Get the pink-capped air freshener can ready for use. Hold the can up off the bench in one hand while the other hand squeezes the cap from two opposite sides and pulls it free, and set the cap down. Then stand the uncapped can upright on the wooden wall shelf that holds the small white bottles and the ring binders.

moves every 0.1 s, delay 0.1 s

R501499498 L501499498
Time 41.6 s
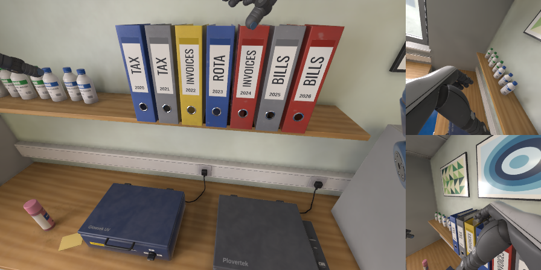C533 R517492363425566507475462589136t521485675i530648677m506649678r482650673l460647646e621563316 L390528348519561577598479492136t521515675i530352677m506351678r482350673l460353646e330520227 E515533

E508505
E525516
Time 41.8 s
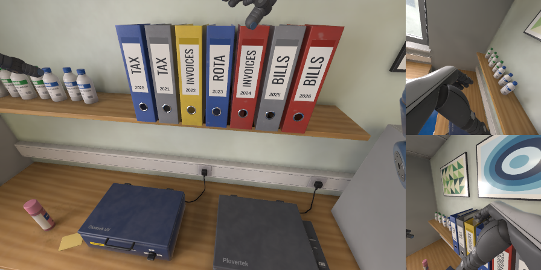C533 R517492363425566507476463589136t521485675i530648677m506649678r482650673l460647646e621563315 L390528349519561577597479492136t521515675i530352677m506351678r482350673l460353646e330520227 E515533

E539525
R502499497 E539525
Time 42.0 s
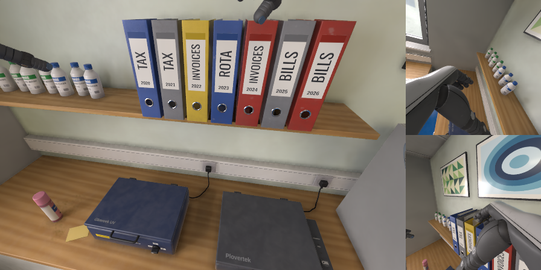C535 R524491362426566511480463591136t521485675i530648677m506649678r482650673l460647646e625562310 L396527354523561576597479487136t521515675i530352677m506351678r482350673l460353646e330519235 E517535

hold
L501498497
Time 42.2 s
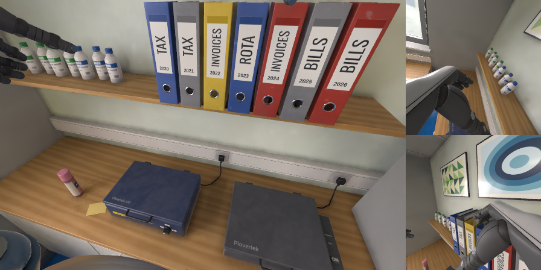C539 R537490360427566518489463592136t521485675i530648677m506649678r482650673l460647646e633561297 L409526364530561573595479478136t521515675i530352677m506351678r482350673l460353646e332518253 E523538

hold
hold
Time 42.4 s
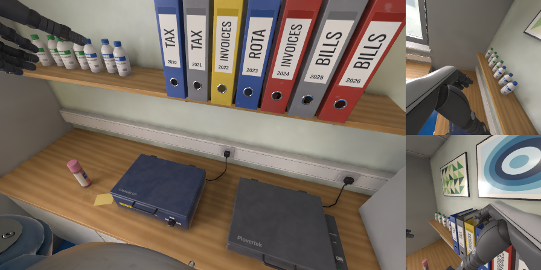C539 R539489359427566519490463592136t521485675i530648677m506649678r482650673l460647646e634560296 L411526365531561573595479477136t521515675i530352677m506351678r482350673l460353646e332518255 E524539

hold
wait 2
L494504505499503499500t500497501i500503501m500503500r500504500l500502501
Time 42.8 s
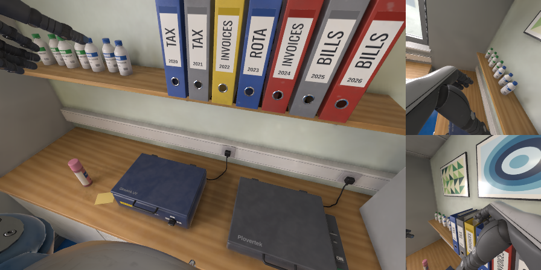C539 R539489359428566519490463592136t521485675i530648677m506649678r482650673l460647646e634560295 L411526365531561573595479476136t521515675i530352677m506351678r482350673l460353646e332518255 E524539

L487509513498506499500t500494501i500507501m500507500r500507500l500505503
L479513521496509498500t500490501i500510501m500510500r500510500l500507504
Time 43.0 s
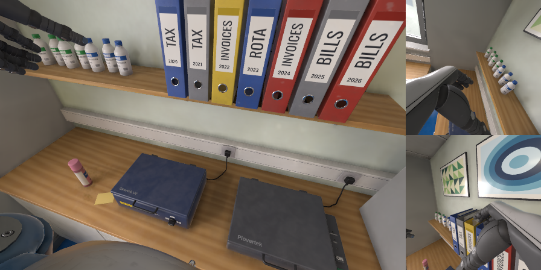C539 R539489359427566519490463592136t521485675i530648677m506649678r482650673l460647646e633560296 L409527367534562571594478474136t521514676i530353678m506353678r482353673l460354647e331519255 E524539

L474516526495511498500t500490500i500510500m500511500r500510500l500506503
L469521531495513497500t500490500i500509500m500511500r500510500l501507503
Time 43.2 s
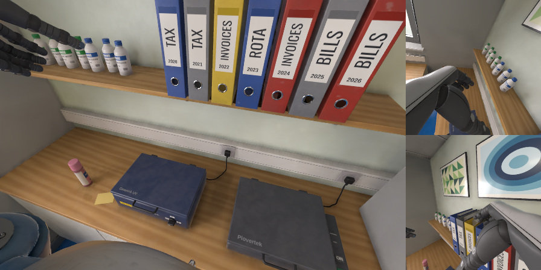C539 R539489359427566519490463592136t521485675i530648677m506649678r482650673l460647646e633560296 L404531374542564564590475466121t522505677i530363678m506362678r482361673l460361650e329528253 E524539

L467524534494514497500t500490500i500509500m500510500r500510500l500506503
L466526535494515497500t500489500i500510500m500510500r500510500l500505502
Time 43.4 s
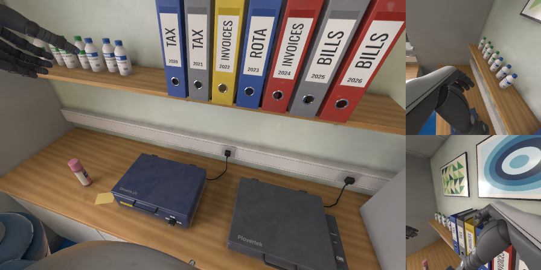C539 R539489359428566519490463592136t521485675i530648677m506649678r482650673l460647646e634560296 L398537381551565556585470457109t522499677i530369678m506369678r482367673l461367653e329533251 E524539

L465527535494515498500t500494500i500504500m500505500r500505500l500505502
L465528535494514498500t500495500i500504500m500505500r500505500l500503501
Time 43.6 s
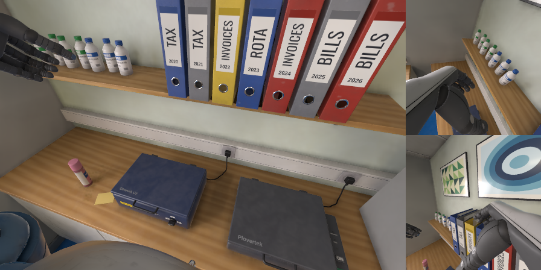C539 R539489359428566519490463592136t521485675i530648677m506649678r482650673l460647646e634561295 L391543388559566546579466448098t522493677i530374678m506374678r482373673l461369654e328536252 E524539

L465530535495512498500i500501500m500501500l500503501
L465532533497510498500t500489500i500505500m500503500l500502501
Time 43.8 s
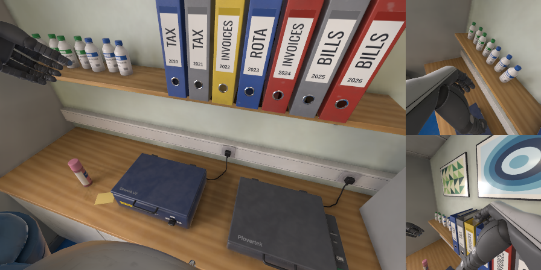C539 R539489359428566519490462592136t521485675i530648677m506649678r482650673l460647646e634561295 L386547394564567539574463443096t522492677i530375678m506375678r482374673l461372655e328537254 E524539

L465533531498507498500t500499500i500501500m500501500
L466533528499505498500t500495500i500502500m500502500
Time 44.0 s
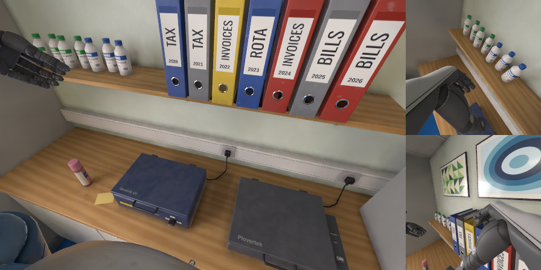C539 R539490359428566519490463592136t521485675i530648677m506649678r482650673l460647646e634561295 L377556402569566531567459438088t522486677i530377678m506376678r482376673l461374655e327540259 E524539

L467535527500505499500t500505500i500499500m500501500e499512520
L467537525500505499500m499500500
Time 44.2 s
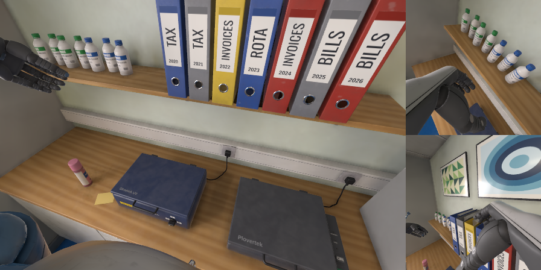C539 R539490359428566519490463592136t521485675i530648677m506649678r482650673l460647646e634561295 L372562406571565528564458436088t522487677i530377678m506377678r482376673l461373655e327541260 E524539

L467539523499506499500m500499500
R501499498 L467542520499506499500t500501500
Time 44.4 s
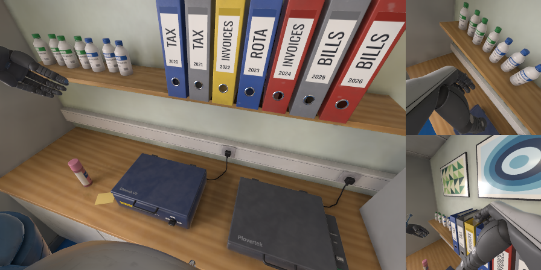C539 R539490359428566519490462592136t521485675i530648677m506649678r482650673l460647646e634561295 L364572413574564522559456432092t521490677i530377678m505377678r482376673l461373655e327545267 E524539

L468543517499505499500
L469544512502499500500
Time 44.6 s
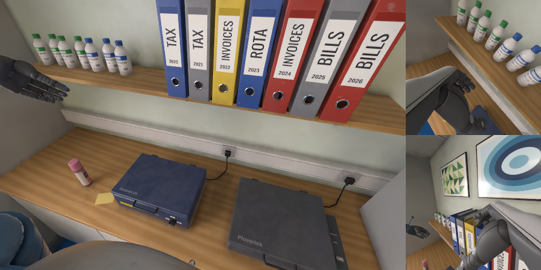C539 R539490359428566519490463592136t521485675i530648677m506649678r482650673l460647646e634561295 L357581417576563518555454430092t521490677i530377678m506376678r482376673l461373655e327547271 E524539

L470545508506494501500e499508499
L472546502507491502500
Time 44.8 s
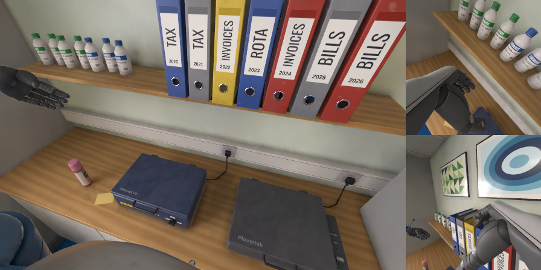C539 R539490359428566519490463592136t521485675i530648677m506649678r482650673l460647646e634561294 L351591419575562522556456430093t521490677i530376678m506376678r482376673l461373655e327548269 E524539

L473547499508491501500
L474549495508491502500
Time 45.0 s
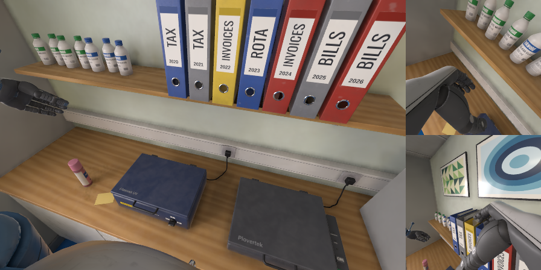C539 R539490359428566519490463592136t521485675i530648677m506649678r482650673l460647646e635561295 L345601420574561529560460431093t521490677i530376678m506376678r482376673l461373655e327550267 E524539

L475550494507491502500
L476550490506491501500
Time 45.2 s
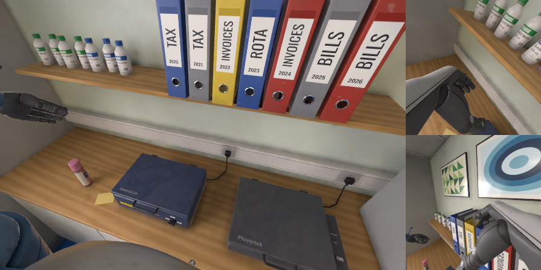C539 R539490359428566519490462592136t521485675i530648677m506649678r482650673l460647646e634561295 L340611420571560536564464432093t521490677i530376678m506376678r482376673l461373655e327551265 E524539

L477551487507490501500e499510490
L479550482507490502500
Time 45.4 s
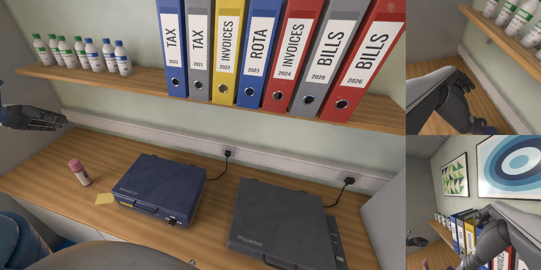C539 R539490359428566519490463592136t521485675i530648677m506649678r482650673l460647646e634561295 L335622418569558543568468435093t521490677i530376678m506376678r482376673l461373655e326553262 E524539

L482547479507490502500
L487535480506491502500
